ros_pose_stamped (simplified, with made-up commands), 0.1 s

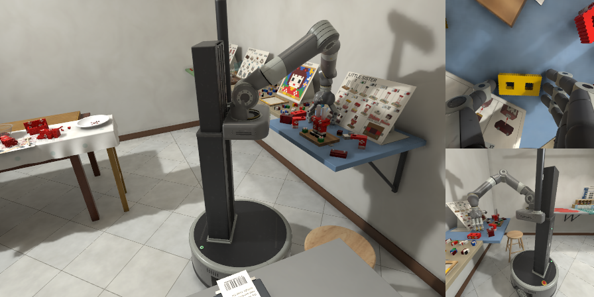R 457 373 803, -1 1 -100, -89 46 1, 98, tips 0 -62 176, 30 60 178, 0 59 178, -30 59 178. Base. Camera 209 -1232 1427, -19 87 -45, 98 18 -7
pose: {position: {x: 0.4573, y: 0.3726, z: 0.8029}, orientation: {x: 0.518, y: -0.855, z: -0.005, w: 0.001}}
gripper: {position: 0.0977}
thumb: {thumb_x: 0.0000, thumb_y: -0.0618, thumb_z: 0.1760}
index: {index_x: 0.0303, index_y: 0.0598, index_z: 0.1782}
middle: {middle_x: 0.0000, middle_y: 0.0592, middle_z: 0.1783}
ring: {ring_x: -0.0303, ring_y: 0.0593, ring_z: 0.1783}
base: {forward: 0.0000, left: 0.0000, turn_left: 0.000}

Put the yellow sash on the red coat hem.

pose: {position: {x: 0.4575, y: 0.3727, z: 0.8022}, orientation: {x: 0.518, y: -0.855, z: -0.002, w: 0.000}}
gripper: {position: 0.0863}
thumb: {thumb_x: 0.0000, thumb_y: -0.0533, thumb_z: 0.1760}
index: {index_x: 0.0303, index_y: 0.0518, index_z: 0.1782}
middle: {middle_x: 0.0000, middle_y: 0.0517, middle_z: 0.1783}
ring: {ring_x: -0.0303, ring_y: 0.0523, ring_z: 0.1783}
base: {forward: 0.0002, left: 0.0000, turn_left: 0.000}
